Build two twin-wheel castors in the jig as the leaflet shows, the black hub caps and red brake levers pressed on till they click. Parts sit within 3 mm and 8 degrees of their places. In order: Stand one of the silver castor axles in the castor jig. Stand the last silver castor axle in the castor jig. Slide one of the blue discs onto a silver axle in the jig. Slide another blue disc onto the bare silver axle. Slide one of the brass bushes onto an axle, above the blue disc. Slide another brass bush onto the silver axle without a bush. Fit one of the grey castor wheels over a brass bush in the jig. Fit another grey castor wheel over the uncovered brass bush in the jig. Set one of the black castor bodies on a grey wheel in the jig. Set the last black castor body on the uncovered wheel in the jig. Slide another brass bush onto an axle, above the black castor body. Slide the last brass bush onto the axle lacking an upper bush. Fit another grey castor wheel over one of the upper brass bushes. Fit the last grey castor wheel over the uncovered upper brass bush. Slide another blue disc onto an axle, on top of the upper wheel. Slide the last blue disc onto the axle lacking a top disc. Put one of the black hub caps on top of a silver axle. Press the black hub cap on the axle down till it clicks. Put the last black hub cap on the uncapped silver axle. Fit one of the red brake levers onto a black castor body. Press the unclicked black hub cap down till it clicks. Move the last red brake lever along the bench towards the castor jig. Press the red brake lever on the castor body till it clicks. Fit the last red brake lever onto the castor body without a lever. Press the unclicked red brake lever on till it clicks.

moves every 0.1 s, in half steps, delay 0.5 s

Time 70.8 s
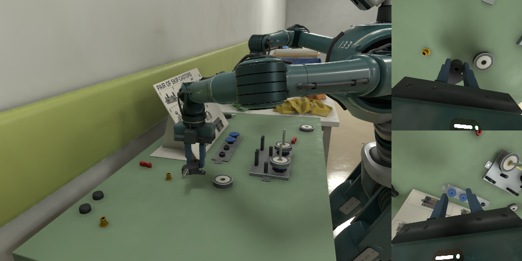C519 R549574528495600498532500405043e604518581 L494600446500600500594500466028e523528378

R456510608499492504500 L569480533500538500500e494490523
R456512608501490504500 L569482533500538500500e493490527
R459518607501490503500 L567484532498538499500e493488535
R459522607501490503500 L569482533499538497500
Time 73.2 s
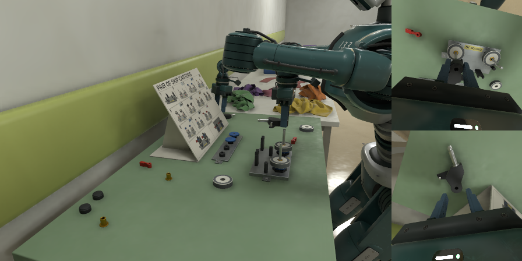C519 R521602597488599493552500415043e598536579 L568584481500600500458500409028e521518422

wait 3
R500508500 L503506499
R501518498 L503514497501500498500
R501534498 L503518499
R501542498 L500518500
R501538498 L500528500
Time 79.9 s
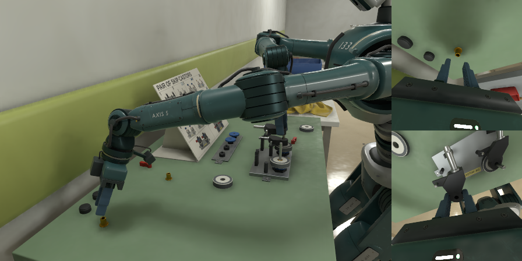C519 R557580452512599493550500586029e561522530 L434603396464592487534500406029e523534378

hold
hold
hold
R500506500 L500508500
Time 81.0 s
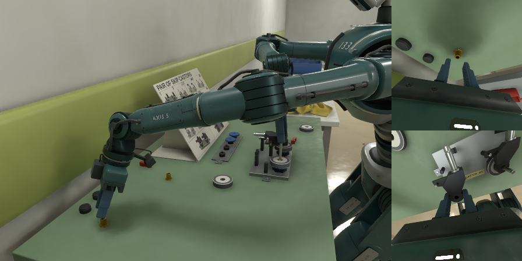C519 R557584451512599493546500589029e561524529 L434605396464592487534500406029e523535378

R500544500
R500528500
R500512500
hold
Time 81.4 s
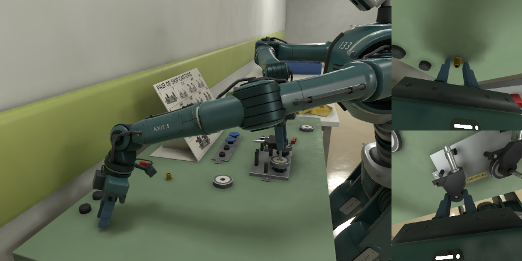C519 R557592451512599493547500588029e561527529 L434612397464592487534500406029e522539380

hold
hold
hold
R500500500500500500510
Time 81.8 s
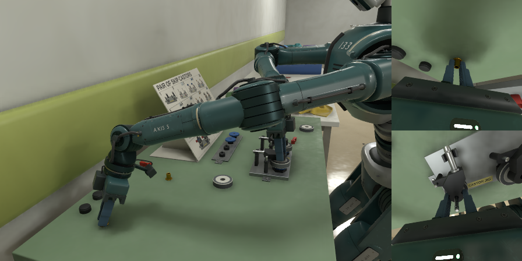C519 R557600451512599493547500588029e560532528 L434612397464592487534500406013e522539380

R500500500500500500509
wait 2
R500492500 L501496498
R500478500 L503490499500496500500
R500456500 L509484505500488500500
R500434500 L521482513500480500500
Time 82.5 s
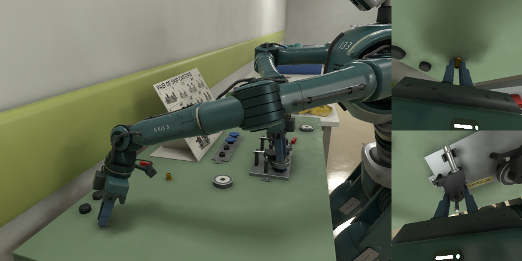C519 R557600451512599493547500588037e560532528 L434612397464592487534500406012e522539380

R495426509501500498500 L541480524500470500500e505470485
R492436525499502496500 L562480535500464500500e504464482
R496452551497502495500 L577480546500462500500
R511468582496502492500 L588480552500462500500
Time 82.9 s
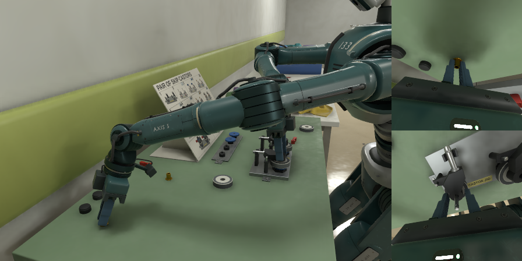C519 R557598451512599493547501588038e560531528 L434611397464592487535500406012e522539380

R529484600496500492535 L593478556500462500500
R541498608496500492500 L598480559501464498500
R547508608498502493500e563506603 L596480561501464498500
R552514605498502493500e573508599 L596482561501466498500e494484517
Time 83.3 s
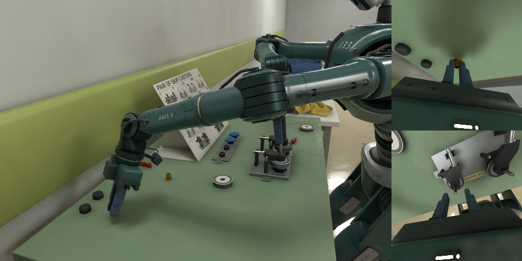C519 R556584453513599493547500588038e561525531 L442607401467592480552500415012e523533377

R554518604498500493500e582514596 L598482561501468498500e493482523
R555520602496500492500e593516589 L598482561501468498500
R558522601498502493500 L598484561501468498500
R558524599498502493500 L597484563501470498500
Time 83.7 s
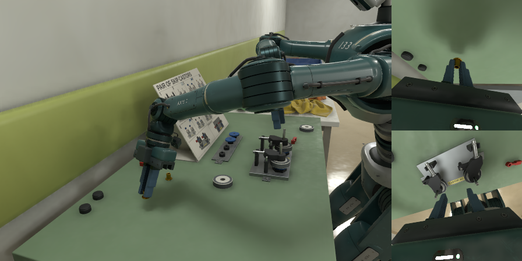C519 R561580472517598490548501588052e569525551 L461603413473592472572500431012e524529375

R561526598498500493500 L597482563499470497500
R561528598498500493500 L599484564499470497500e488490551
R563530596497500495500 L600484562500470500500
R564530594497502495500 L598482561500470500500
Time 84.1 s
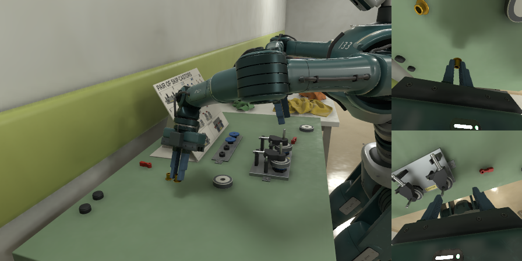C519 R571583494521597487548501587073e587527571 L481599425480592466586500450012e523526378

R565532591498502493500 L596484561501472498500
R568534589498500493500 L595484563501472498500
R572536582496500492500 L597484563500472500500
R575536573496500492500 L598482561500472500500e499494567
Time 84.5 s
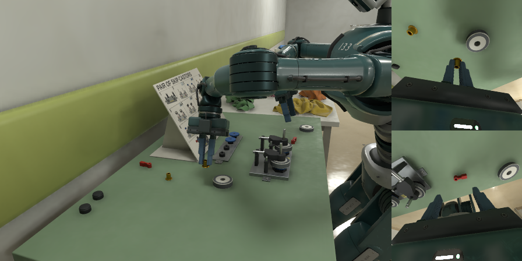C519 R584589515525596485549500587073e611531585 L501596438489592462595499469012e520525387

R565530553 L596484561501472498500
R548522528499502496500 L596484561503472499500
R529514509 L595484563502472501500
R512506502 L595482563500474500500
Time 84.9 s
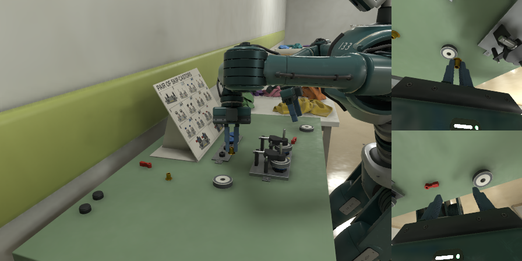C519 R597596534529594483550500587073e640534589 L521592450496592461599499489012e519525398

L594482560501474498500
L589484556501476498500e521494570
L573486547501480498500
L550490533500486500500
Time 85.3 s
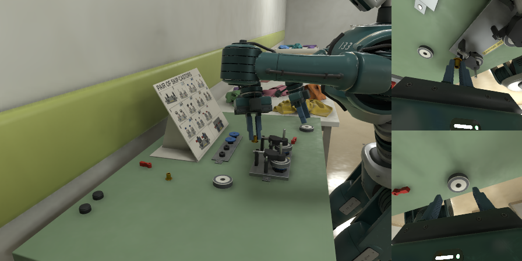C519 R609601545533593481550500586073e659533585 L539589461503592461600499506012e519524413

L528496518500490500500
L510498508
hold
hold
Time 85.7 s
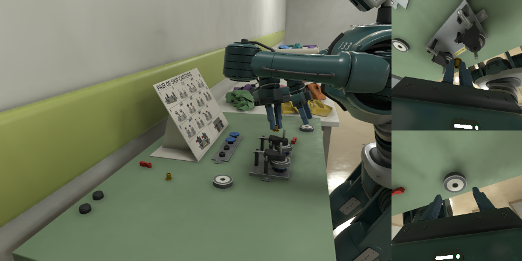C519 R612603545533592480551500586073e660533585 L559585474510592462597499525012e523524429

hold
hold
hold
hold
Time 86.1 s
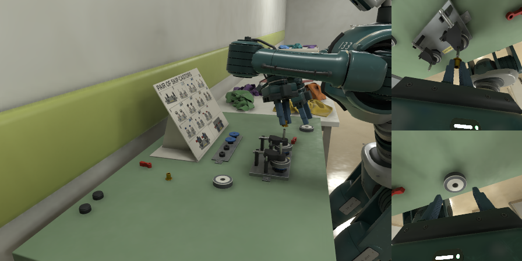C519 R612603545533592480551500586073e660533585 L568583480514592463594499534012e525523435

L498508499
L498514499501502498500
L500518500
L500520500
L500530500
L500542500
L500542500
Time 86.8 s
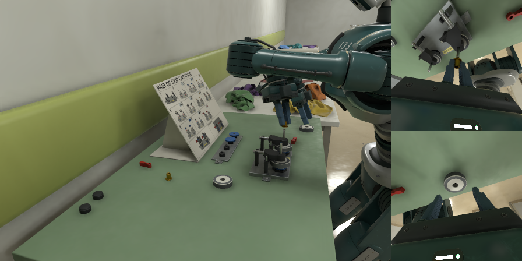C519 R612603545533592480551500586073e660533585 L568584480514592463594499534012e525524435

L500534500
L500518500
hold
hold
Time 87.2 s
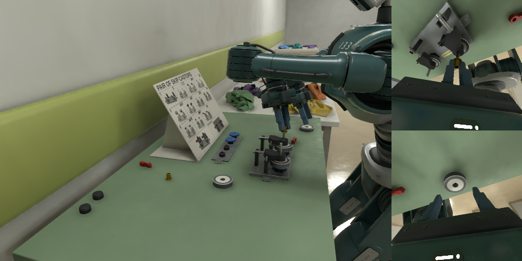C519 R612603545533592480551500586073e660533585 L568589480515592463594498533012e525527435

L500502500500500500513
hold
hold
hold
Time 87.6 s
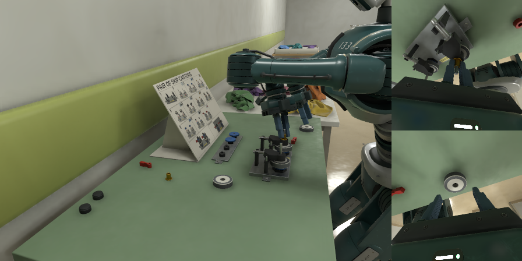C519 R612603545533592480551500586073e660533585 L568595480515592463594498533012e525530435

L500492500
L500478500
L498462499502498501500
L496448499502494501500
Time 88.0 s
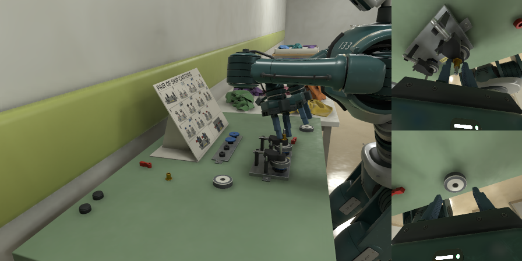C519 R612603545533592480551500586073e660533585 L568595480515592463594498533025e525531435

L477450493504488501500
L444460484505478504500e483468448
L416474475507472504504
L399484469507472504500
L394494465507474504500
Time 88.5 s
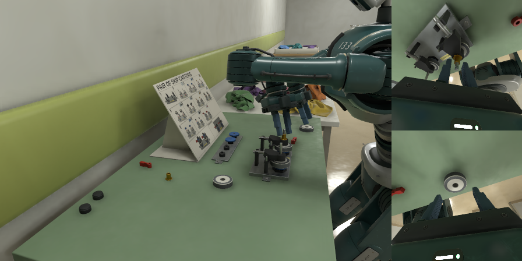C519 R612603545533592480551500586073e660533585 L568591480515592464594498534025e525528435

L389498466505476504500
L392504465505476504500
L390508464504476506500
L392510465504478506500e500500449
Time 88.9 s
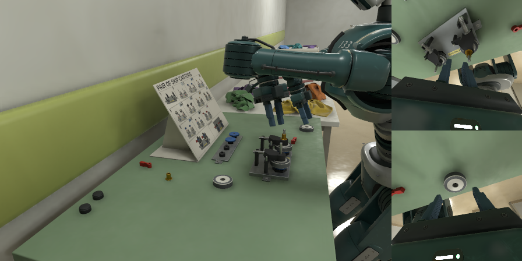C519 R612602545533592480551500586073e660532585 L558583477517594469589499546028e521522424

L391512467504478506500
L391514467504478506500
L394518465504478508500
L392522465504478508500
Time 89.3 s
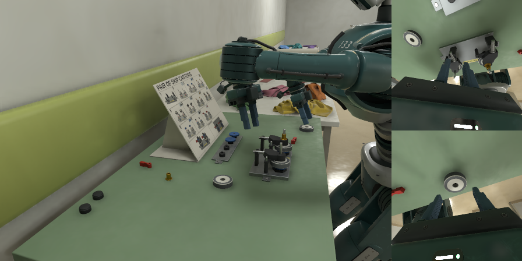C519 R612603545533592480551500586073e660532585 L535582470520595477579498562029e519523408

L391524467504476508500
L393528467504476508500e499512502
L397536468504476508500e498514514
L404544471504476508500
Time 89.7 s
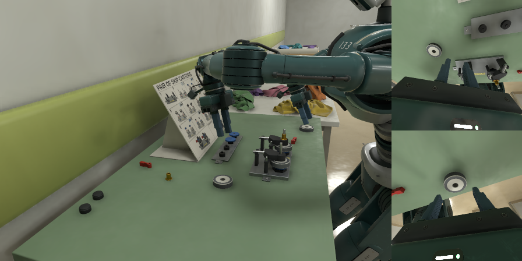C519 R612603545533592480551500586073e660533585 L513585463520597483568499574029e519524399

L414554474504474508500
L435554481502478507500
L463544492500484506500
L485528499501490504500
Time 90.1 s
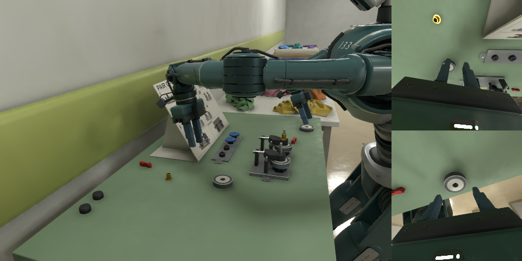C519 R612603545533592480551500586073e660533585 L490590456518598489554499584029e519527397

hold
L499504502
hold
hold
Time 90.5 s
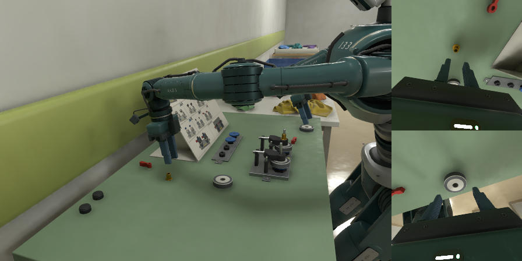C519 R612603545533592480551500586073e660533585 L472600450515599494539499592029e518533402

hold
hold
hold
L500508500
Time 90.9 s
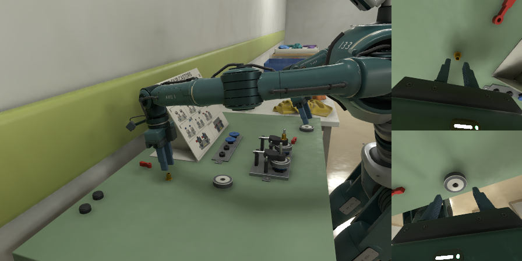C519 R612603545533592480551500586073e660533585 L470604450513599495534500594029e518535403

L500518500
L502532501
L500538500
L500534500
L500524500
L500512500
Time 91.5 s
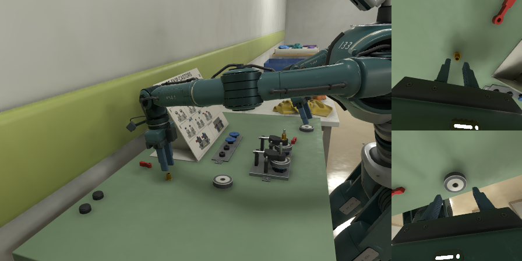C519 R612603545533592480551500586073e660533585 L471605450513599495534500594029e518536403

L500504500
hold
L500500500500500500470
hold
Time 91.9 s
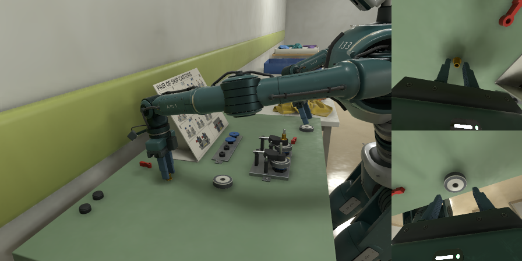C519 R612603545533592480551500586073e660533585 L471612450514599495534500594029e519539404

hold
hold
hold
hold
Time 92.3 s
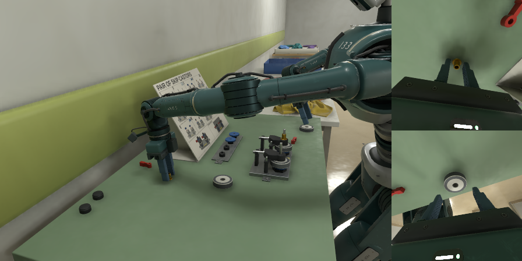C519 R612603545533592480551500586073e660533585 L471613450513599495534500594028e519540405

L504490501
L512480502
L535470501e497470463
L561468501e499470445
L586466501e506468430
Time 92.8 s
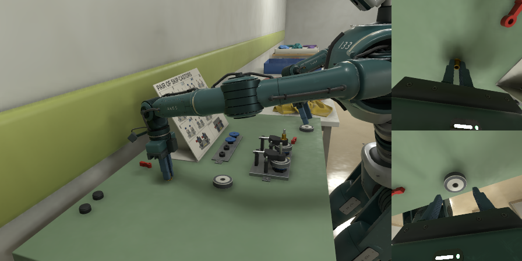C519 R612603545533592480551500586073e660533585 L471613450513599495534500594012e519540405

Re500498500 L599466501
L602466502
L604472502
L604468502e510478461
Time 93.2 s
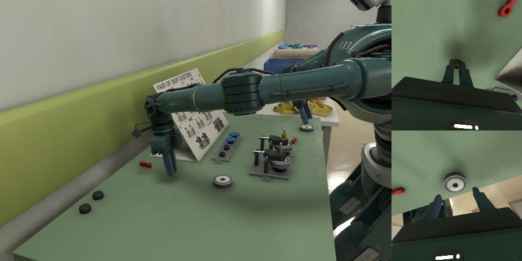C519 R612603545533592480551500586073e660533585 L474609450513599495534500594012e518537401

L606470503e509478467
Re500500500 L606470503e507480477
L604472502e506486481
L604474502e504490489
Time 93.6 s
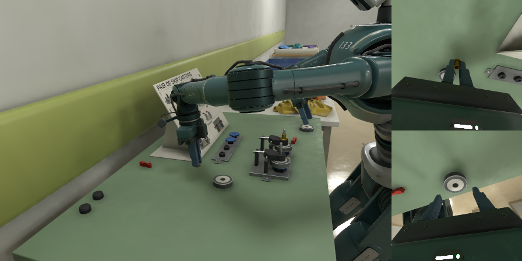C519 R612603545534592480551500586073e660533585 L496602450513599495535500594012e520532387

L606470503e502484501
L606470503e499484508
L604472502e498484514
L596472504e495484522
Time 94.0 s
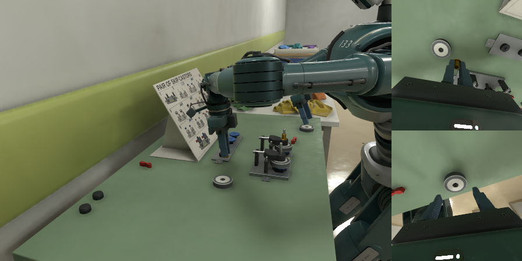C519 R612603545533592480551500586073e660532585 L518595451513599495535500594012e522528381

R500500500 L588476501e494486523
L565480502e496486524
L541488503
L518494502
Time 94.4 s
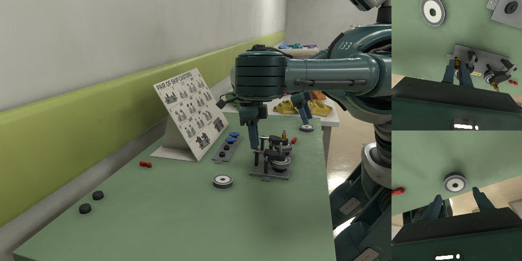C519 R612603545534592480551500586073e660533585 L537590451513599495534500594012e522525380

L506498500
hold
hold
hold
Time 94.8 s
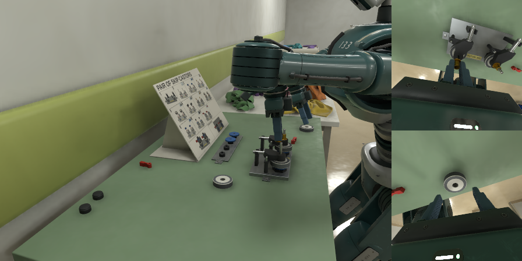C519 R612603545534592480551500586073e660532585 L555584451513599495535500594012e521522384

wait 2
R500508500 L499506502
R499518502 L499512502
R499530502 L499516502
R500538500 L500518500
R500534500 L500530500
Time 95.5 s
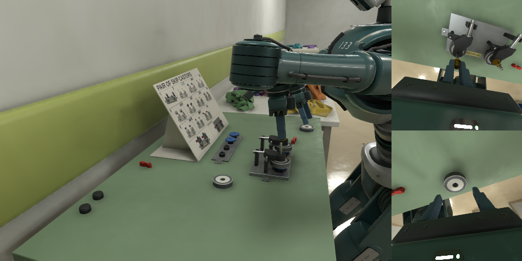C519 R612602545533592480551500586073e660533585 L557584452513599495534500594012e521521385

R500524500 L501542498
R500512500 L500542500
L500534500
L500518500
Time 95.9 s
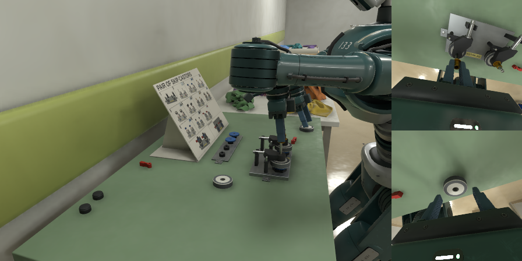C519 R612606546534592480551500586073e659533585 L557586452514599495534500594012e521522386

hold
R500500500500498500460
R500500500500498500460
R500500500500500500460
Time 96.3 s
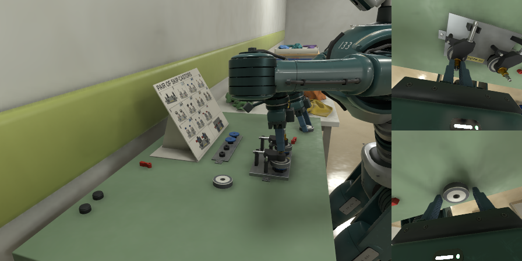C519 R612611545534592480551500586073e657534586 L557594452514599495534500594012e520527386

R500500500500500500460
R500500500500500500490
R500500500500500500490
R500500500500500500490
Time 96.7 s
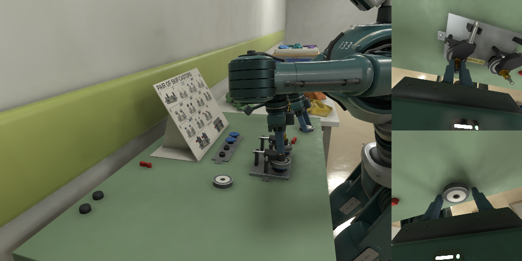C519 R612611546534592481550500586065e657534586 L557596452514599495534500594012e520528386

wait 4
L500502500500500500513
hold
hold
hold
R498494499500502500500 L500492500
R496482494500504500500 L500482500
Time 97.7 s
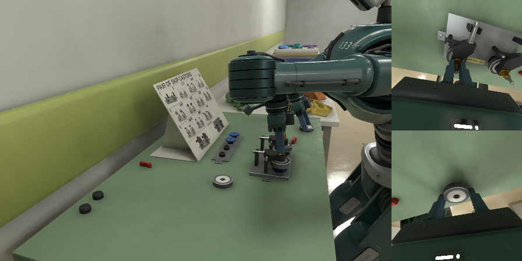C519 R612611546534592481550500586057e657534586 L557596452514599495534500594012e520528386

R485470480500506500500 L498466499
R470460457500510500500 L498448499
R454452435500512500500 L487450496
R446450421500512500500e410496517 L467472491
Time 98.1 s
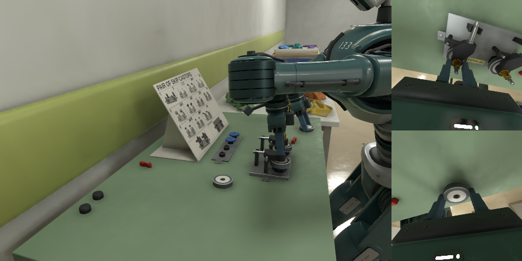C519 R612611546534592481550500586057e657534586 L557596452514599495534500594025e520528386

R442450414498512499500e392496509 L442498483500500500540
R440452413500512500500e384496502 L421522478500500500540
R441454411498512499500e380496493 L412538473500500500540
R438456413498512499500e379488484 L408546472500500500533
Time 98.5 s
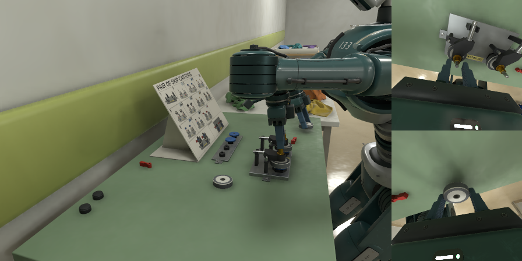C519 R609606541533592479554500584057e654534587 L557589452513599495534500594025e521524385

R437458410498512499500e376482472 L407548474
R437462410499512502500 L410550473
R437464410499512502500 L414548474
R437466410500512500500 L418542475
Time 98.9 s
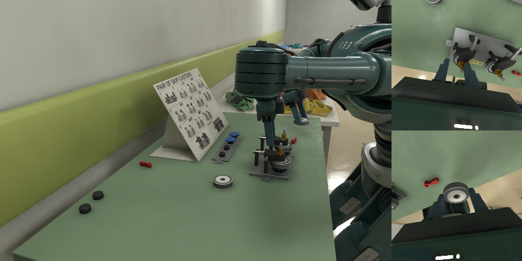C519 R597595524531592477561499579057e633534589 L546587449513599495534500594040e523524378

R437472410500512500500 L432532482e497506501
R440482413499514502500 L452518486499500502500
R453494430499514502500 L475506494
R468508456497510501500e464496467 L490502499
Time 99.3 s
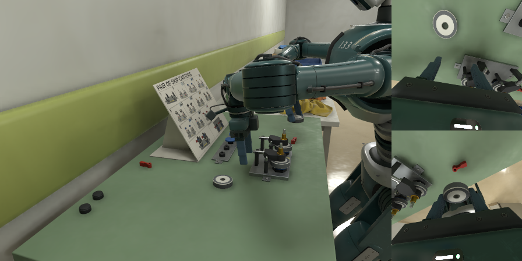C519 R584587505529592474567500574057e607531583 L527597443514599495534500594073e525529372

R485514480497506501500e487498487 L497500501
R494510494e497502497
Re500506500
hold
